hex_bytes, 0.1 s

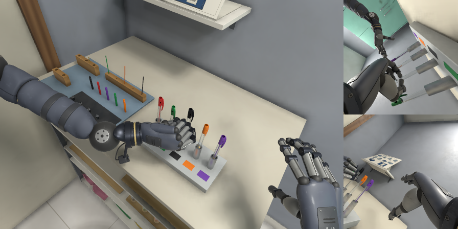R 257 372 215, -6 43 90, -3 -90 43, 96, tips 15 -12 123, 21 106 124, 4 106 125, -13 107 122, -28 104 102. L 83 419 365, 71 2 70, -70 8 71, 0, tips 18 -35 106, 19 -53 108, 7 -44 64, -10 -42 57, -22 -42 52. Base. Camera 553, 6 72 69, 100 -8 0

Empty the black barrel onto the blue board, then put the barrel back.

8008008008008008000008008008008008008008008008008008008008008008008368108028057D47F9FF6800800800800800800800800800800800800800800800800800800
